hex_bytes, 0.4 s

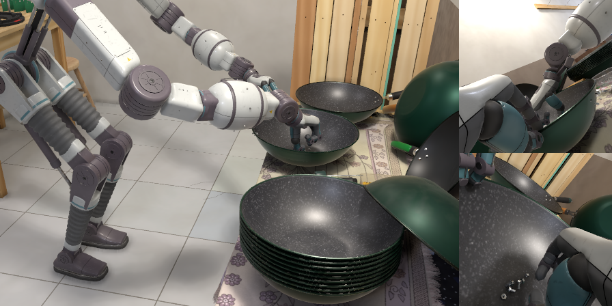R 282 768 1528, 18 98 7, 75 -18 64, 7, tips 24 38 133, 26 78 135, 9 54 93. L 166 691 1680, 37 74 -56, -41 67 62, 0, tips 22 -54 151, 30 -71 153, 6 -72 154. Base. Camera 1347, 1 46 89, 100 -2 0

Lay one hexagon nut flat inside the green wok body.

8158768177C0700482F0D800800800800800800800800800800800800800800800FFF800800800800800800800800800800800800
